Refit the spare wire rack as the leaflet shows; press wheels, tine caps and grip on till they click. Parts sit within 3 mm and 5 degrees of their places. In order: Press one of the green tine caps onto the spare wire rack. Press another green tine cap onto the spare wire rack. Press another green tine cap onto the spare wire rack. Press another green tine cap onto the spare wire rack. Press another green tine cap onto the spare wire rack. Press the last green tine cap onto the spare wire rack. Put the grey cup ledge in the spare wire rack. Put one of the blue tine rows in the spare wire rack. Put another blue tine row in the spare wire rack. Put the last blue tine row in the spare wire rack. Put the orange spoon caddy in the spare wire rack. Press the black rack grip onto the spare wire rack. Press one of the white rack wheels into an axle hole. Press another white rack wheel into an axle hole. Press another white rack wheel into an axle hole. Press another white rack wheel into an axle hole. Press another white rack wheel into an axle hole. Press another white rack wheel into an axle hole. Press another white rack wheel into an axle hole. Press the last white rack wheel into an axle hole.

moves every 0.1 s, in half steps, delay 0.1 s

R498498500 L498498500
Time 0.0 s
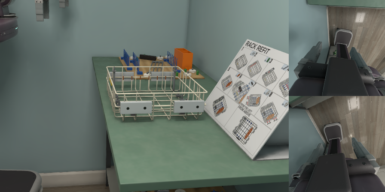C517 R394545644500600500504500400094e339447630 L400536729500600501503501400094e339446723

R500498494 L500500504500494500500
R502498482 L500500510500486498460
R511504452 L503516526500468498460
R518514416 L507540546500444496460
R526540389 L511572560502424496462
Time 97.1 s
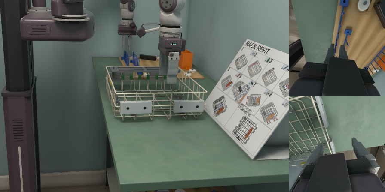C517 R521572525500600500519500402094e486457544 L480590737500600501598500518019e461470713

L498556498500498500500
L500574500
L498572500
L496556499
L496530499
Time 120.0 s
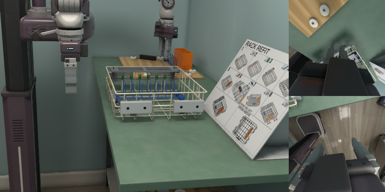C517 R453572493500600500519500402094e447452523 L527579655499600497582499443020e484467658

L533500638504456499500
L531500637504456501500
L531498637504458499500
L531500637504458499500
L533500638504456499500
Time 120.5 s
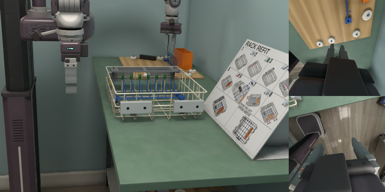C517 R453572493500600500519500402094e447452523 L536579690500600499598500478020e487472678

L533500638502456498500
L530500629502460498500
L524504616504464499500
L516522582504474501500
L510540548502486500500
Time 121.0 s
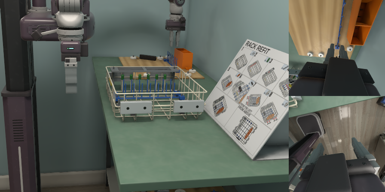C517 R453572493500600500519500402094e447452523 L543580723500600500599500514020e489486696

L504534521502494498500
L501518506
hold
hold
L498500502
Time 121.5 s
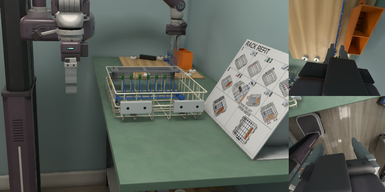C517 R453572493500600500519500402094e447452523 L544586727500600501598500518020e490495699

L498500502
hold
hold
hold
L496512501
L496530501
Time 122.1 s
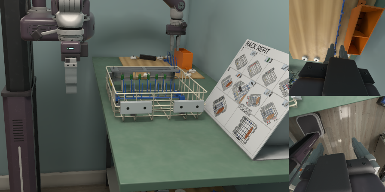C517 R453572493500600500519500402094e447452523 L544586727500600501598500518020e490495699

L498558502
L498578502
L498586502
L498576502
L498550500
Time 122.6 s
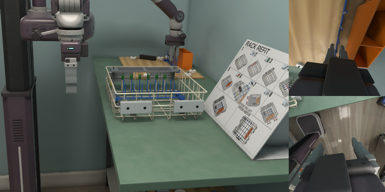C517 R453572493500600500519500402094e447452523 L544602727499600501598501518020e491509700

L500522500
L500506502
hold
hold
L498498500500500500480
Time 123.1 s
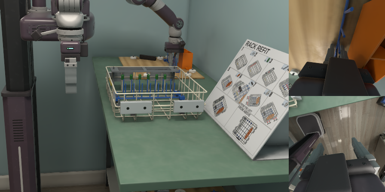C517 R453572493500600500519500402094e447452523 L543609727500600501598500518020e490516700

hold
hold
hold
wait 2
L496488497
L496470487500502500500
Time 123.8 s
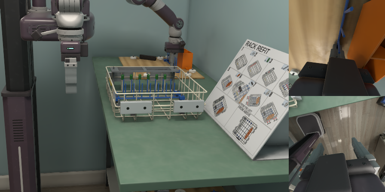C517 R453572493500600500519500402094e447452523 L543609727500600501598500518005e490516699

L489432459500512500500
L479396425500522500500
L468376393500530502500
L463378374497536504500
L463412366497538504500
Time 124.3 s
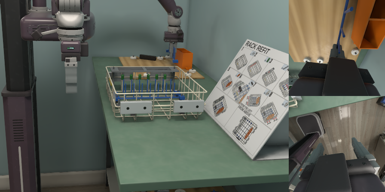C517 R453572493500600500519500402094e447452523 L540590713501600502600499504005e490488692

L463448366497538504500
L462478368498538502500
L464492368498538502500
L462498368498540502500
L462498368498540502500
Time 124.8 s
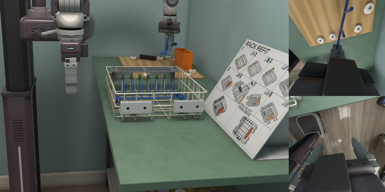C517 R453572493500600500519500402094e447452523 L532577677501600501595500470005e485469671

L462498368498538502500
L465498366498538502500
L465498366498540500500
L462498368498540500500
L462500368498540502500
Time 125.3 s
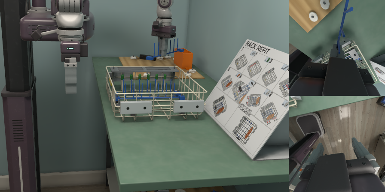C517 R453572493500600500519500402094e447452523 L523577642501600501579500438005e481465651

L464500368498538502500
L465498366498538500500
L465498366498540500500
L463498366498540500500
L463500366498540502500
